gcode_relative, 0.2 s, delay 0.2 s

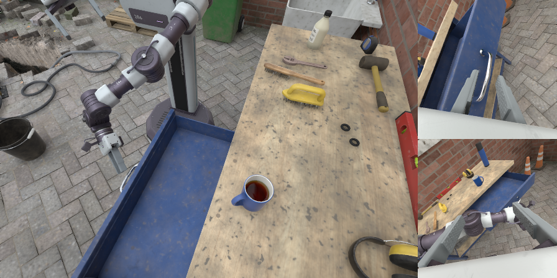R 462 -9 1197, 42 79 -46, 82 -54 -19, 104. L 722 141 814, 57 66 -48, 1 -59 -81, 36. Camera 939 534 1537, -53 -16 -83, -32 95 2

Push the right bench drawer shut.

T2 G91 G1 X5.1 Y5.5 Z-4.3 A0.0 B0.0 C0.0 S0.2
